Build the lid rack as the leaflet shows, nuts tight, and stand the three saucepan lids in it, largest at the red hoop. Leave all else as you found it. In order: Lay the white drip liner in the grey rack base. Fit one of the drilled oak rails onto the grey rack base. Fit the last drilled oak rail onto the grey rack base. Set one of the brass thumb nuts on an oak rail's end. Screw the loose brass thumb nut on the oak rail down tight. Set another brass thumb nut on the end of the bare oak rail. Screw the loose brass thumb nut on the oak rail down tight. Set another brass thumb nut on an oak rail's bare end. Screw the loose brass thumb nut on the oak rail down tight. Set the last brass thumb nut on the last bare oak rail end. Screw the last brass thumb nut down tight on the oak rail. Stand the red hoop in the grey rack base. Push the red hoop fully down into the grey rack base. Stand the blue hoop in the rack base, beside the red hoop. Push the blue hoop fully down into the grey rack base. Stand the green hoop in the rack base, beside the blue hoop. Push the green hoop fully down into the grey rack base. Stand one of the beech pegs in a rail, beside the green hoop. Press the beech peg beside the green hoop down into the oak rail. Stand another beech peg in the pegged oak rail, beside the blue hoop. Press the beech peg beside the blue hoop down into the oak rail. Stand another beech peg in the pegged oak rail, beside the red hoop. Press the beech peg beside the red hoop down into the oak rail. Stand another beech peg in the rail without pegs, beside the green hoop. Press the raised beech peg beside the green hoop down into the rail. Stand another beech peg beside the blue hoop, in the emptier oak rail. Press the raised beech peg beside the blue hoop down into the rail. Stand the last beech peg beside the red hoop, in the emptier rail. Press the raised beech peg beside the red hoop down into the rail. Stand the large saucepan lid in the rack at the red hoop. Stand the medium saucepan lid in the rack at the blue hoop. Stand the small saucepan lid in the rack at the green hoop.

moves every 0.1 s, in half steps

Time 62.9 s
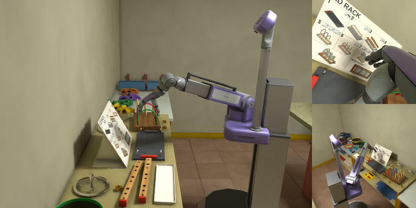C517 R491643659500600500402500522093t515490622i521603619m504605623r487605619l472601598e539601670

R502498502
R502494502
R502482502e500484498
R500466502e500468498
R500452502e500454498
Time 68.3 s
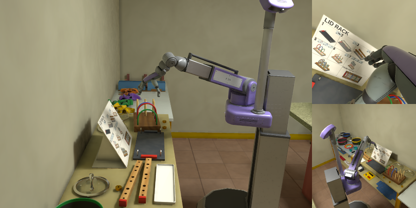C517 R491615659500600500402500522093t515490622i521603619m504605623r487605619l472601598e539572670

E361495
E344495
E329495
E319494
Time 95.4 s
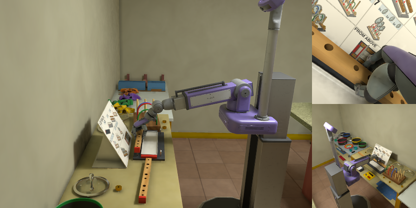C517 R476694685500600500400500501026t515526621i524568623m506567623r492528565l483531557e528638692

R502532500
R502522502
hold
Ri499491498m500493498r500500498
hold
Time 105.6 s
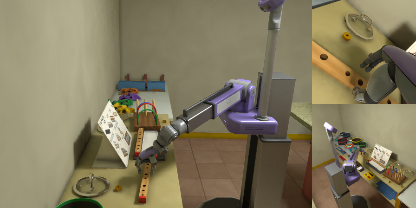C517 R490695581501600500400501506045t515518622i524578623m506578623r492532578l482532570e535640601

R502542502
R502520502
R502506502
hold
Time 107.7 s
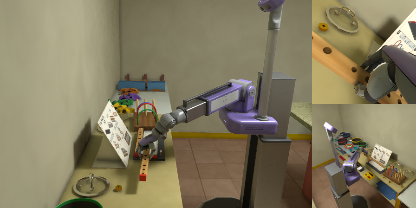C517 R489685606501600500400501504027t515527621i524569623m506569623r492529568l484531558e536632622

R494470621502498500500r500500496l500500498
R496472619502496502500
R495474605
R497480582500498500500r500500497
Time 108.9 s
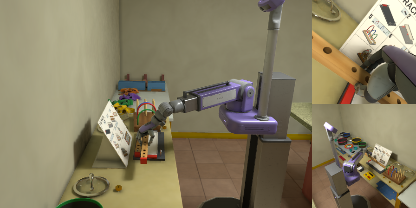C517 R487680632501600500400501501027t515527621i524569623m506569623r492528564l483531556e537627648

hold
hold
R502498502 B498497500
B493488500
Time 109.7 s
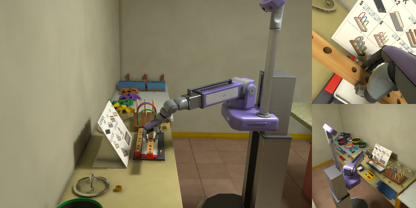C517 R496680649501600500400501501027t515527621i524569623m506569623r492528564l483531556e544627662

R502496500 B470445500
B470447500
B472451500
B477459501
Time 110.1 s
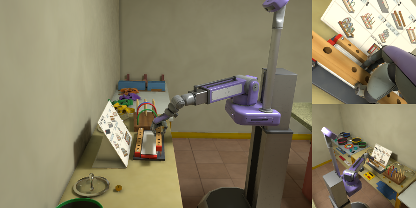C517 R508680670500600500400500501027t515527621i524569623m506569623r492528564l483531556e556627684

B484470501
B490482500
hold
hold
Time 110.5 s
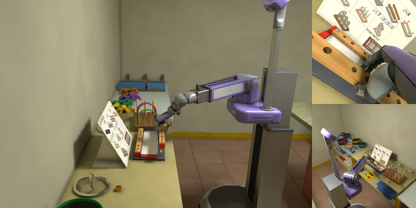C517 R511680677500600500400500501027t515527621i524569623m506569623r492528564l483531556e561627693

hold
hold
hold
hold
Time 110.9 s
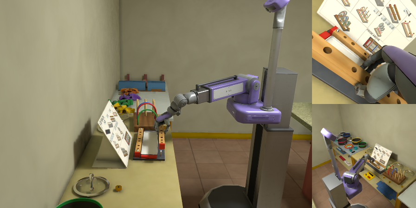C517 R511680676501600500400501501027t515527621i524569623m506569623r492528564l483531556e560627692

hold
R499500524502500500500
R497506544506502500500
R497518546506502500500
R498526530
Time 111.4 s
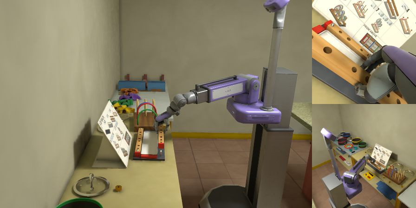C517 R511682683501600503400501502027t515527621i524569623m506569623r492528564l483531556e560628696

R499522514502500500500
R500512506
R502506502
R502506502
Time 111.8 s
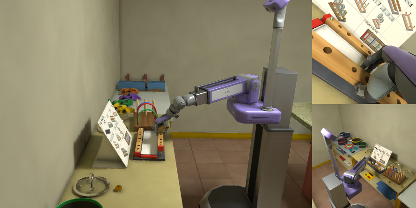C517 R510686684501600504400501502027t515527621i524569623m506569623r492528564l483531556e560632697

R500506502
R500508502
R502506502498500500500
R502506502
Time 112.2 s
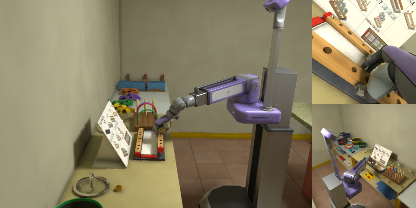C517 R510688684501600504400501502027t515527621i524569623m506569623r492528564l483531556e560633697

R504502504496502500500
hold
R500498502498500500500
R496500502498496500500
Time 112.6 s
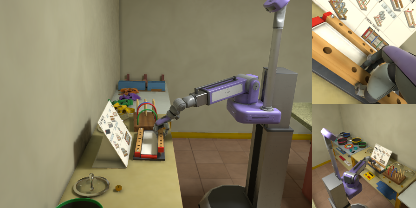C517 R510689684501600502400501503027t515527621i524569623m506569623r492528564l483531556e560634698

R498502502498498500500
R502500504
hold
R502498502
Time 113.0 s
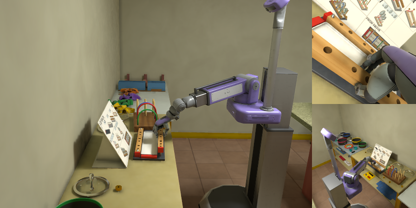C517 R510689684501600501400501502027t515527621i524569622m506569623r492528564l483531556e560635699

hold
hold
hold
R502500502500502500500
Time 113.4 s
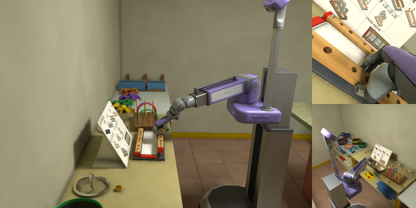C517 R510690684501600501400501502027t515527621i524569623m506569623r492528564l483531556e560635699

R502504502
R502506502500500500500
R500506502500498500500
R500516502
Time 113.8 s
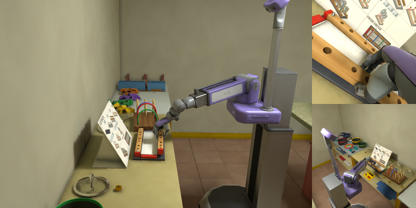C517 R510691684501600501400501502027t515527621i524569623m506569623r492528564l483531556e560636698

R500528502
R502530502
R502524502
hold
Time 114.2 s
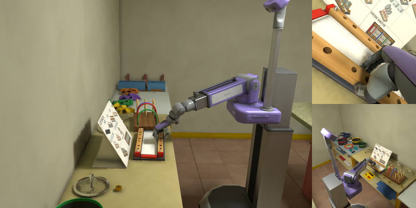C517 R510697684501600501400501502027t515527621i524569623m506569623r492528564l483531556e560641698

R502502502
hold
hold
R500500502t501509498i499496499m500495498r500500499
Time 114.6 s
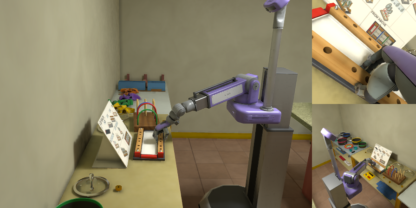C517 R510697684501600501400501502027t515527621i524569622m506569623r492528564l483531556e560641698

Rt500499500i500499500m500499500r500500501
Ri500501500m500501500r499500500
Rr500500499
Rt500501499i500502500m500502500r500500499
Rt500500499i500502500m500503500
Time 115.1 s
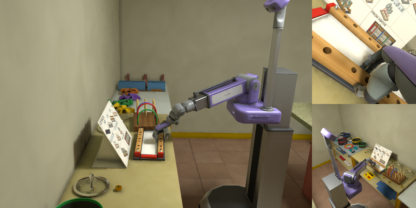C517 R510697684501600501400501502031t515524621i524570622m506570622r492528565l483531556e560641698

Rt500496499i500506500m500507500r500500501l500500501
Rt500492500i500508500m500510500r499501506l499500505
Rt500493501i500508500l500499507
Rt500496501i500504500m500503500r499502509l499501507
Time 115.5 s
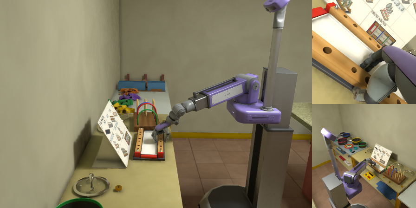C517 R510698684501600501400501502046t515517621i524578623m506579622r492529570l483530561e559641698

R502484502i500500501l500501505
R502464502r500502506
R503446512500496500500i500499500l500501506
R504438530500486500500l500501506
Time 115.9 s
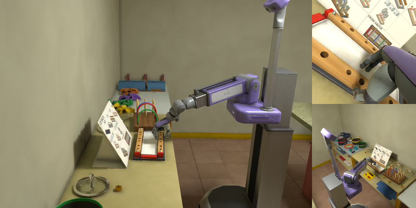C517 R510691686501600501400501500046t515517622i524578623m506579622r492531577l482532567e560637699

R508442562500470500500
R512454595498452500500
R515466617498440500500
R516468627498434500500
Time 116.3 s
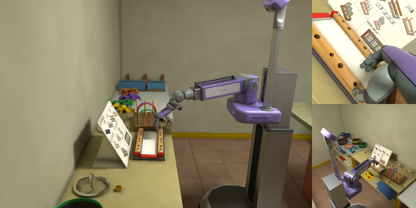C517 R512683701501600501404501472046t515517622i524578623m506579622r492532578l482532570e561629720

R518470627500434500500
R516470627500434502500
R516470627500434502500
R516472625500434500500
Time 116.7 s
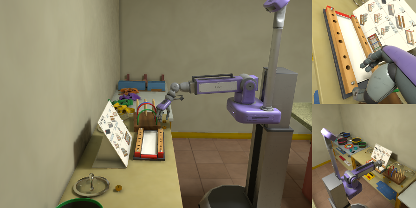C517 R516676729499600500429500429046t515517622i524578623m506579622r492532578l482532570e559624748

R516476627500432498500
R516484627500432498500
R515514617500438498500
R512554593500452498500
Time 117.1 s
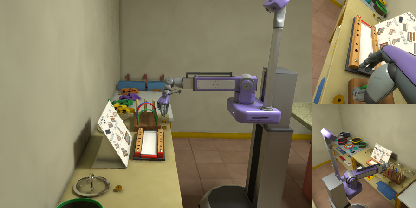C517 R519676753499600499465499406046t515517622i524578623m506579622r492532578l482532570e551623772

R508578562502468498500
R504574532502482498500
R503550512
R502524502
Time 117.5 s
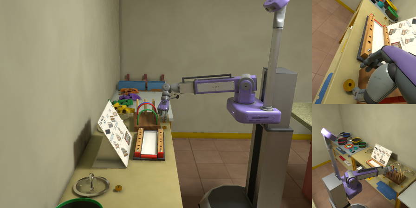C517 R520688759500600499476499403046t515517622i524578623m506579622r492532578l482532570e547634780

hold
hold
hold
R500518502t500502500i500497500m500497500
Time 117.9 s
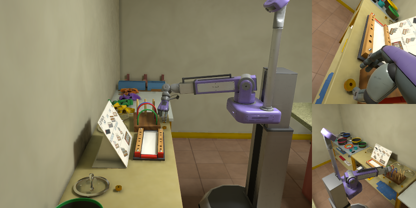C517 R520689759500600500476500403046t515517622i524578623m506579622r492532578l482532570e547635780

R500540504i500499500m500499500
R500556506t501508499i500496500m500497500r500499498l500500499
R500558504502500500500t500501500i500498500r499500500l500500501
R500550502t500501500i500499500m500499500
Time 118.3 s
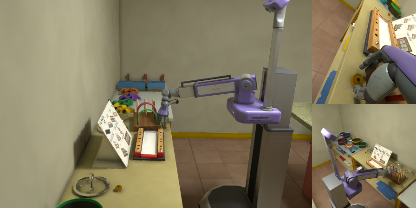C517 R519700760500600500476500403039t515521621i524574623m506575622r491531578l482532570e546643781

R500538500t500508498i500495499m500495499r500499497l501500499
R502520500t500499500i500500501m500501500r500500499l500501501
Rt501507499i500496500m500497500r500499498l501500499
R502504502t500496501i500502500m500501501r500500501l500501502
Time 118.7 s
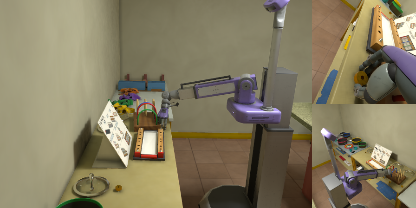C517 R519703759499600500476500403033t515525621i524572623m506574622r491531578l482532569e546647780

Rt500497501
Ri500503500
Rt500503501i500495500m500497500
Rt500507500i500491500m500493500r500500499
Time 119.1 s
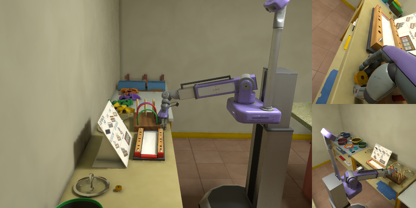C517 R519703760499600500476500403036t515522622i524573623m506574623r491531579l482532570e546647781

Rt500505500i500492500m500495500
Rt500505500m500495500
Rt500499500i500501500m500495500
Rt500504499i500498500m500498500l501500500
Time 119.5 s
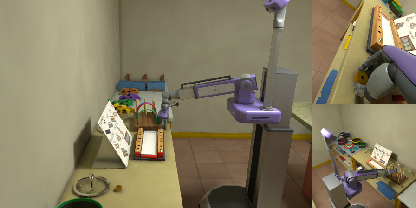C517 R519703760499600500476500403026t515526622i524567623m506567623r491531579l482532570e546647781

Rt501509497i499495499m500497498r500499496l501499497
Rt501513496i499494499m500496498l501499496
R502492502r500499496l502499496
R502468502t501512497i499494499m500494498r500499496l502499496
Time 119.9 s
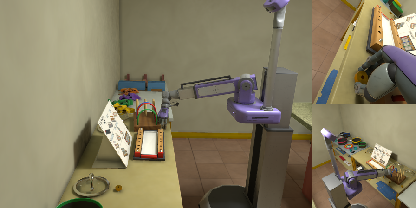C517 R519702760500600500476500403023t515528621i524566623m506567623r491531575l483531566e546646781

R500432500t500509498r500499496l501500496
R500400498t500507499i500495499m500495499r500499496l501499496
R500384492500490500500t500508498r500499496l501499496
R497382478500476500500t501511497r500499496l501500496
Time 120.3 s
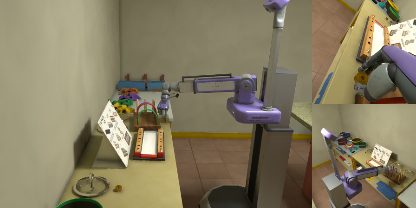C517 R519683758500600501480501402024t515527622i524565623m506567623r492529571l484530561e546632780

R489406459500454500500t501512496i499495499m500495498r500499496l500500497
R484446435500432498500t501513496m500494498r500499496
R479480421498418498500r500499496l500500498
R479498415498414498500t501511497i499494499r500500496
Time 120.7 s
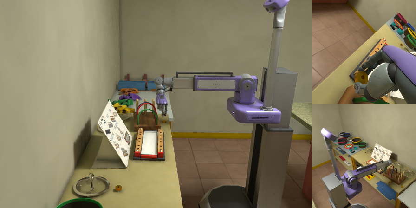C517 R516673746500600501526501403023t515528622i524565623m506567623r492528567l484530557e533622770

R479512417498412500500l500501499
R479528417500412500500
R481538427500422500500r500500497
R486542441500438498500
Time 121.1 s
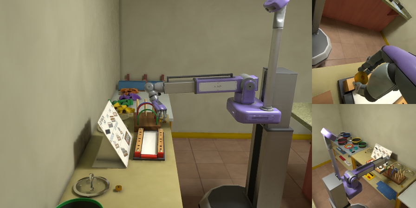C517 R512679730500600501574501432023t515528622i524565623m506567623r492529565l483531556e515626748

R494532464498462498500
R497516484498482500500
hold
Rt501508498i499496499m500495498
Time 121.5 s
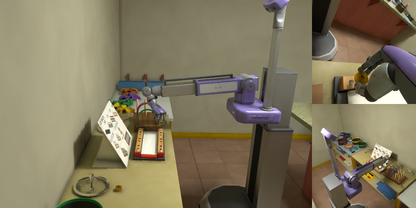C517 R511683727500600500582500442023t515528622i524565623m506567623r492528564l483531556e511630741

hold
R502500502500500500500r500501499
R504514502500496500500m500496499l501500502
R506526502500492500500
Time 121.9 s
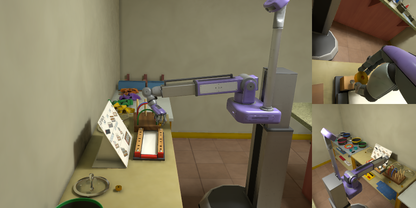C517 R511685727500600500582500443023t515528622i524565623m506567623r492529565l483531557e511631741

R506530502500492500500
R504526502
R502518502
R502510502
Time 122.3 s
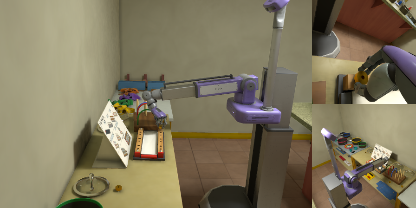C517 R512690727500600500584500446023t515528622i524565623m506567623r492529565l484531557e511636740

R502504500
R502504500t501509498i499495499m500495498l500500501
R502504502t501510497i499494499m500494498
R500504506t501511497
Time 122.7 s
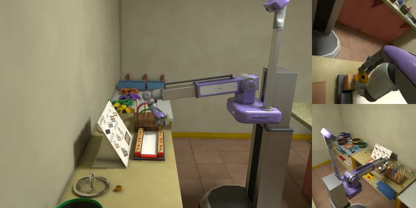C517 R512690727500600500584500446023t516528622i524565623m506567623r492529565l483531557e511636740

R498504504
R496504500r500500498l501500500
R498508500m499493497
R500512502
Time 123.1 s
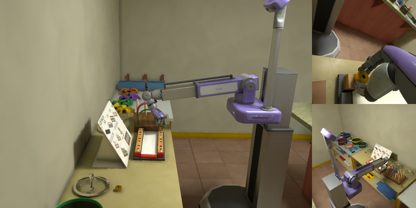C517 R512691727500600500584500446023t516529621i524566623m506567623r492529564l483531556e511637740

hold
R500508502
hold
hold
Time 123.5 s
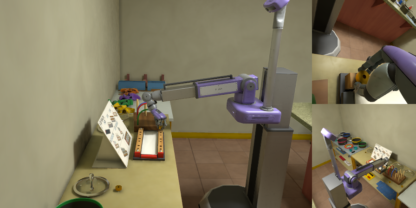C517 R511692727500600500584500446023t517528622i524565623m505566622r492529564l483531556e511638740

Rt499511497i499496499m501495499
R502490500t498508498i500497499m501497500l500500501
R502476500
R502474500t499509498m500496499
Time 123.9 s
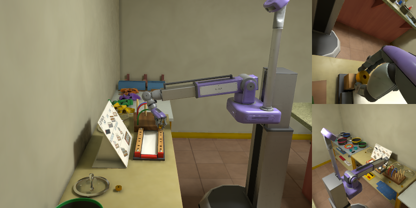C517 R511691727500600500584500446023t515528622i524565623m506567623r492529564l483531557e511637740

R502482502t500508498
R502494502
hold
hold
R502508502
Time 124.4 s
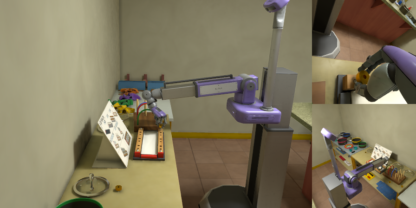C517 R512689727500600500584500446023t515528622i524565623m506567623r492529564l483531557e511635740

R502516504
R502516504
R500508502
R502504500
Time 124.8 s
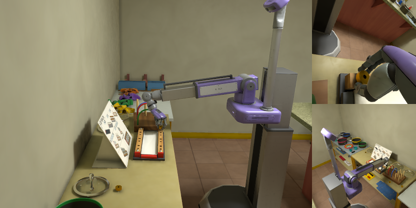C517 R511692727500600500584500446023t515528622i524565623m506567623r492529564l483531557e511638740

R504502500
R506500502
R504498504t501510498
R500498504t502512497
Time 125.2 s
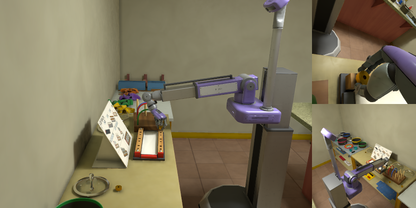C517 R512692727500600500584500446023t515527622i524564622m506567623r492529564l483531557e511638741

R498498504t502513496i499496499m500495498
R498498502t502511497i499497500
R500498500t501508498m500495499
R502498498t501507498
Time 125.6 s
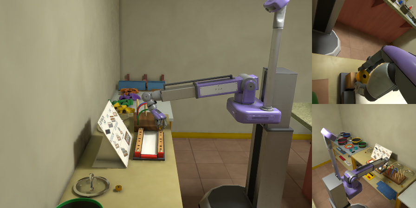C517 R511692727500600500584500446023t516528622i524565623m506568623r492529564l483531557e511638741

R502500496t500507498i499495499
R502504500
R502506502
R502506502t499511497m500496498
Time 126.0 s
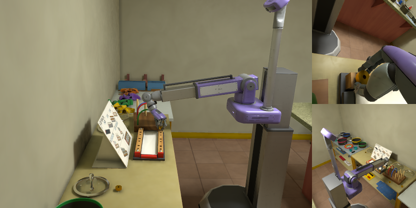C517 R511693727500600500584500446023t516527622i524564623m506566623r492529564l483531557e511639740

R502504502t500512496i499495499m500495498
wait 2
Rt500506498i500498499m500497499r500500499
Rt500500501i501500500m499500500r500500501
Rt500499500i500501500m500501500r499500500
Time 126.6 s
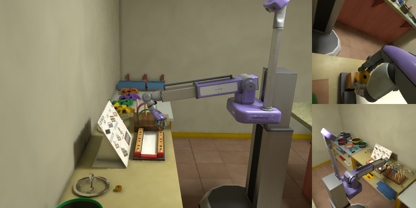C517 R511693727500600500584500446025t516526622i524565623m506567623r493529565l483531557e511639740

Rm500501500r500500499
Rt500499500i499501500m500502500r500500499
Rt500499500i500502500m500502500
Rt500496500i500505500m500506500
Ri500504500m501507501
Rt500498500m501507501
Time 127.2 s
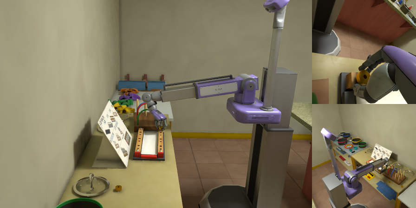C517 R511693727500600500584500446032t516523622i524569623m506571622r493529565l483531557e511639740

hold
R502496502m500504501
R502490500i500502500m500499500r499501504l500499505
R502486500t499500500m499498500r499501506l500500504
